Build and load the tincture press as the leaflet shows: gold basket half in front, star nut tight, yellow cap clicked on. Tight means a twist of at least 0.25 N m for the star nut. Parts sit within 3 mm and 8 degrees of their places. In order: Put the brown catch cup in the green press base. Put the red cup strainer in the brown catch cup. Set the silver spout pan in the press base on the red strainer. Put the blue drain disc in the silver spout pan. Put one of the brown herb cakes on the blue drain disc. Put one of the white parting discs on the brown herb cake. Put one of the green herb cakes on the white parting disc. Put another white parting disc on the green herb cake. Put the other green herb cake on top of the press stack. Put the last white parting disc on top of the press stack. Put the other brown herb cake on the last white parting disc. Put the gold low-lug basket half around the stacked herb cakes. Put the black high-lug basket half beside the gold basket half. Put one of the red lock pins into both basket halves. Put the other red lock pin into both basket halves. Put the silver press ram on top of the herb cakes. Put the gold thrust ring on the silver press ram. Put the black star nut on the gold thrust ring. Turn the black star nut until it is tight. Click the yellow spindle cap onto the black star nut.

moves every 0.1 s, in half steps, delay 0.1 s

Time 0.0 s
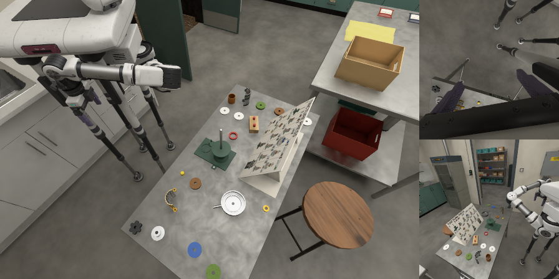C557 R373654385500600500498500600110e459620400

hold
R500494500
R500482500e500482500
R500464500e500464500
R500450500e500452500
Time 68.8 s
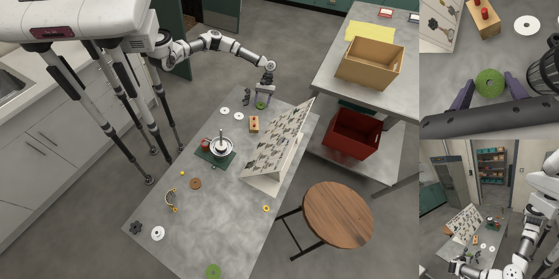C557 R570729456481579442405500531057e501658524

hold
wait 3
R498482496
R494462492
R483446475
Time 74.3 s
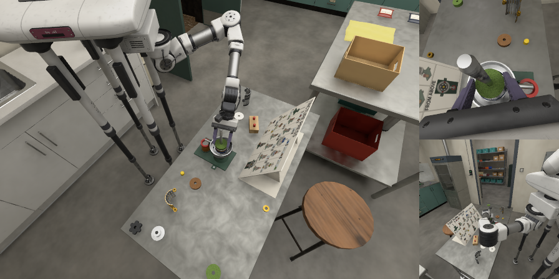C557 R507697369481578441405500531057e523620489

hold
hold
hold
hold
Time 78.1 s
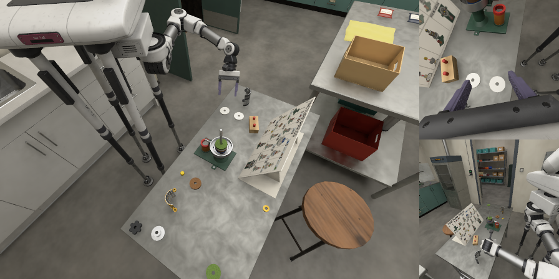C557 R516697446490579439401500516077e450635534

B468459500
B466458500
B466457500
B467458500
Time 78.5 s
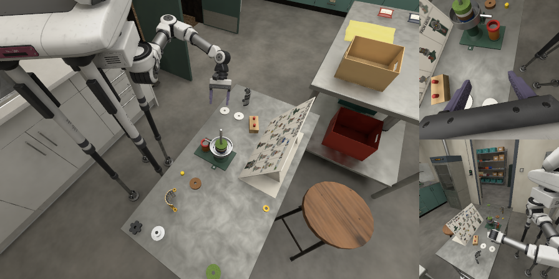C557 R503696429490579439401500516077e436635517

B468460500
B470463500
B474467500
B478472500
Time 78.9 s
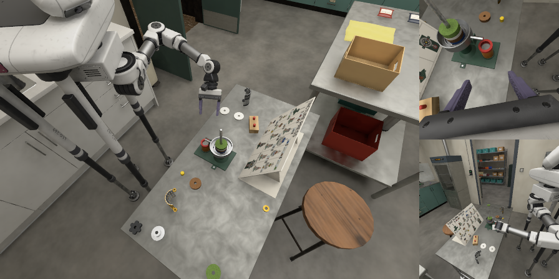C557 R490696412490579439401500516077e424635501

B483478500
B488484500
B493491500
hold
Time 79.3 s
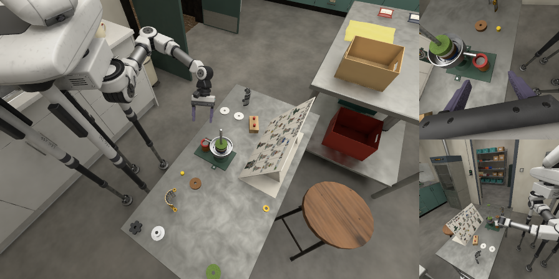C557 R484696403490579440401500516077e419635494

hold
hold
hold
hold
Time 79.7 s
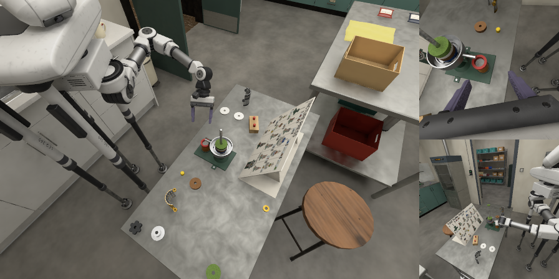C557 R484696403490579439401500516077e419635494

hold
hold
R508494512
R519490526500498500500
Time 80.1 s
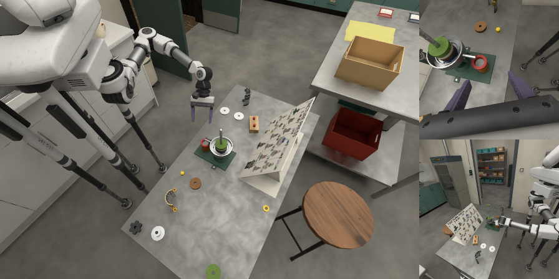C557 R484696404490579439401500516077e418635494

R536498547500496500500
R549514565500496500500
R557526577500496500500
R559532580500494500500
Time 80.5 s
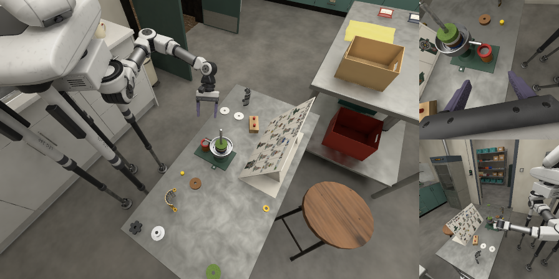C557 R493698416492579439401500513077e419638494

R559538580500494500500
R559542580500494500500
R558546579
R557548577502496499500
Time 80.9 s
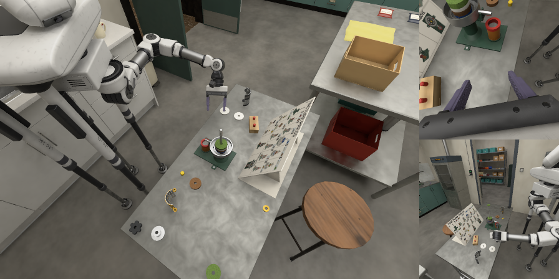C557 R505706433494579438400499509077e423645493

R553554572502494499500
R550556567501494497500
R537554549501496497500
R524546531502496499500
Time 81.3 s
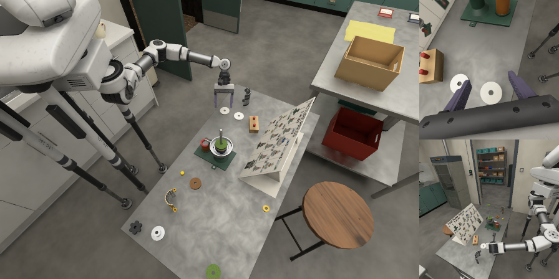C557 R515718446496579438400500506077e429652490

R511528514
hold
hold
hold
R495516503
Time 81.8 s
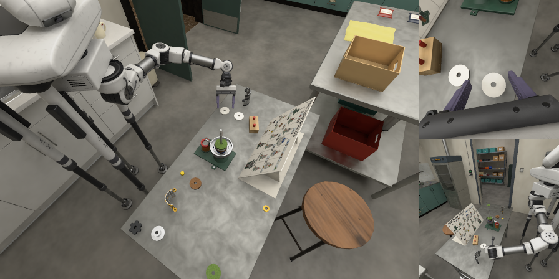C557 R516721448497579439400500505077e430653489

R492532502
R494538501
R498532501
R498520501e504504498
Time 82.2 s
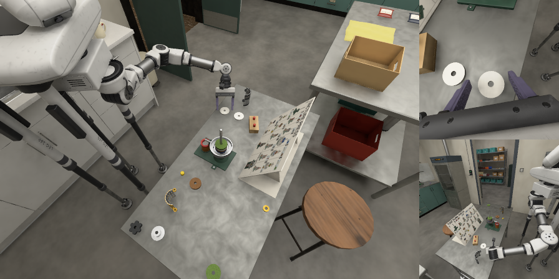C557 R515727448497579439400500505077e430657489

hold
hold
R500500500500500500471
R502500499
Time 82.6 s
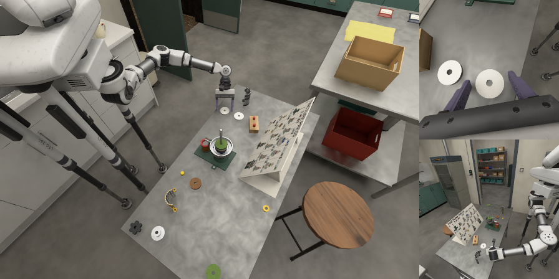C557 R515729448497579439400500505077e430656489

hold
hold
hold
hold
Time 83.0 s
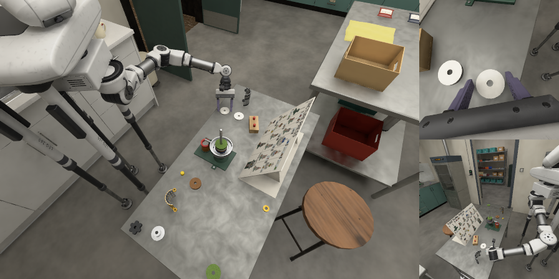C557 R515729448497579439400500505055e430657489

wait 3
R498500501500500500504
hold
R500500500
hold
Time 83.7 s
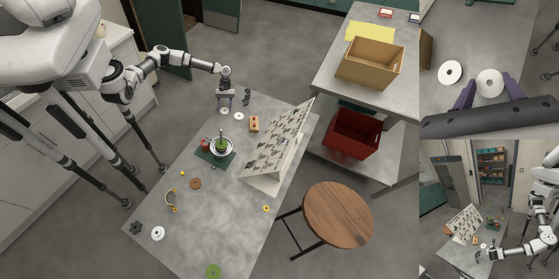C557 R515729448497579439400500505055e430657489

hold
hold
hold
R499480498
R500458491500498500500
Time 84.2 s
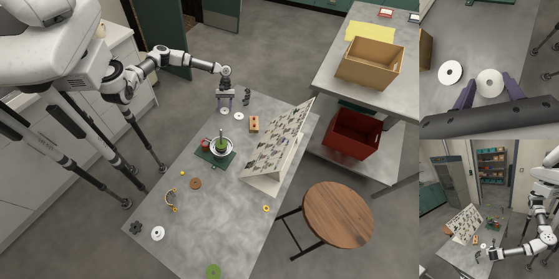C557 R515728448497579439400500505055e430656489

R499438474500496500500
R498428454500494500500
R497422439500492500500
R498420432498492501500
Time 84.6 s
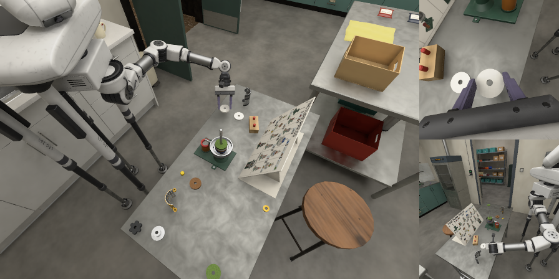C557 R515713440500579439400500501055e428648491

R498420428498492501500
R497422426498492501500
R496422424500492500500
R496424424500492500500e507446497
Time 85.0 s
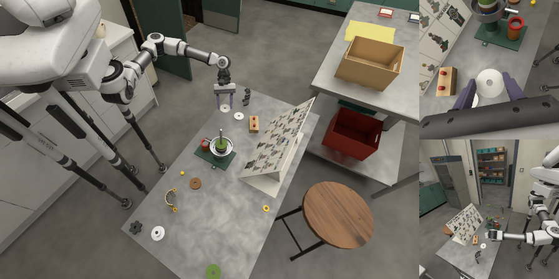C557 R515697425503579439400500495055e428639491

R496424424500492500500
R496426424498492501500
R495428420498492501500
R497430419500492500500
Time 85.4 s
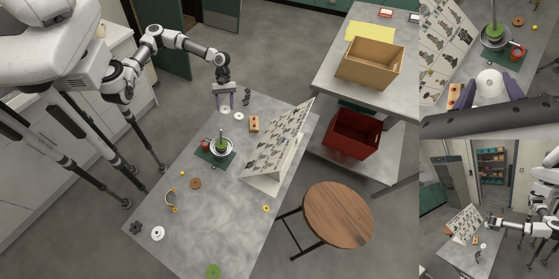C557 R514681409507579439401500489055e431628489

R496430418500492500500
R495432416497492499500
R492436415497492499500
R491444418500492500500
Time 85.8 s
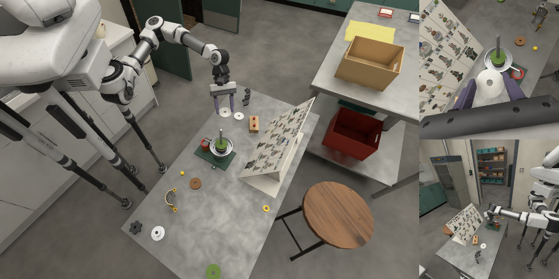C557 R513667391511579439401500483055e437617484

R492458428500494500500e524448471
R493474444500496500500
R494488470
hold
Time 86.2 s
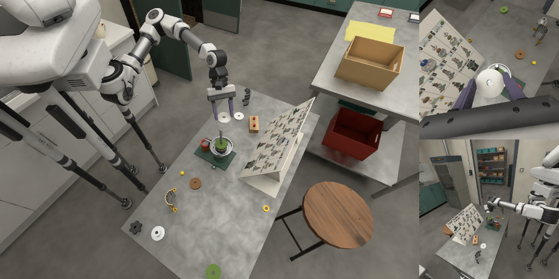C557 R511661380513579440402500480055e441609479

hold
hold
R496502482500498500500
R490504465e516504492
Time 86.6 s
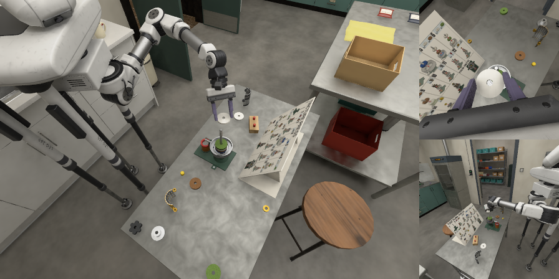C557 R511661379513579440402500479055e441608479

R487506460e523516493
R490508465
R493512472
R495516480
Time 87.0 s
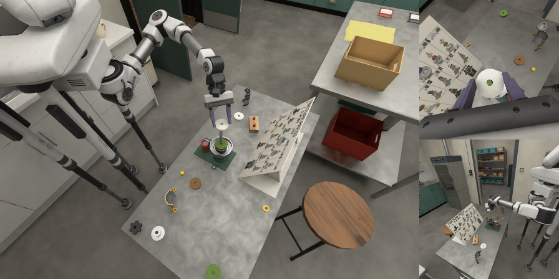C557 R509663371513579440402500479055e445610477

R497522490
R498524496
R500526500
R500528500
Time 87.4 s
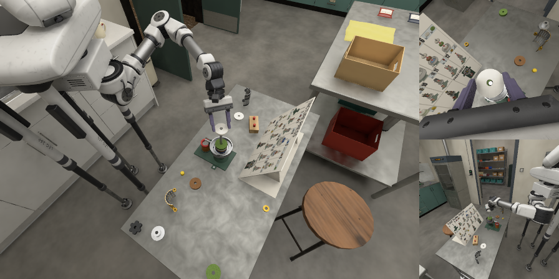C557 R508668370513579440402500479055e446611477

R500544500
R501562502
R500576500
R500580500
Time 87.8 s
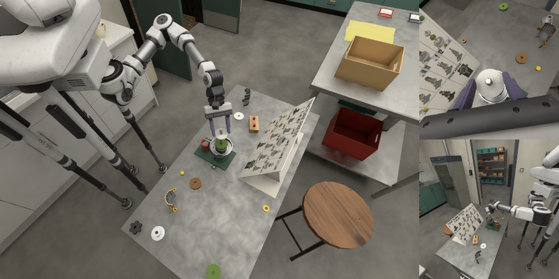C557 R508679370513579440402500479055e449616477

R500576500
R501564502
R501548502
R501532502500500500514
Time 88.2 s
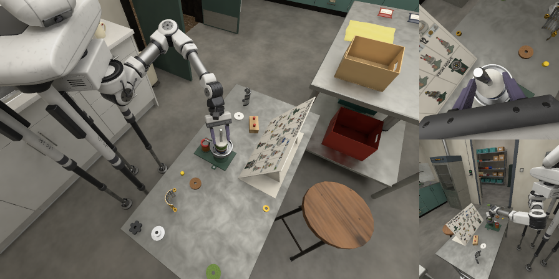C557 R508693370513579440402500479055e451621477

R502516499500500500512
hold
hold
R500500500
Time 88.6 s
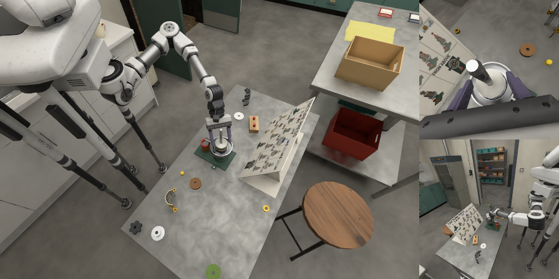C557 R508695369513579440402500479067e452622476

hold
hold
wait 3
R499478498502500499500
R500456496504502500500
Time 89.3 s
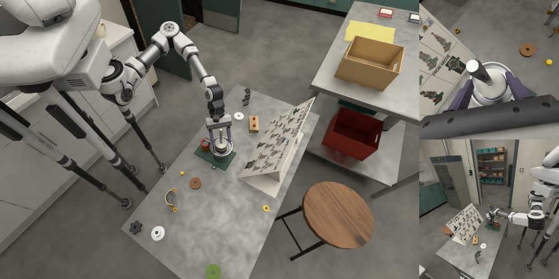C557 R508695370513579440402500479067e452621476

R502440481512504503500
R503436465520506504510
R502444445521508503500e549458441
R499460429521510503500e561480433
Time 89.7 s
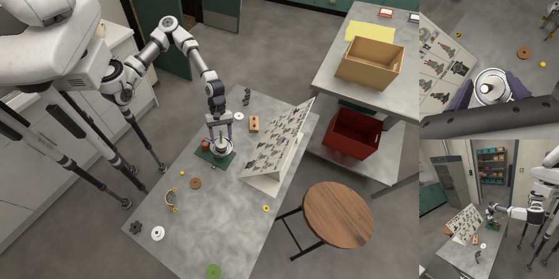C557 R509682365510585448402500482067e457611468

R496482413520510504500e573504422
R494498401517508503500e574502409
R493514394512508501500
R492522393509506500500
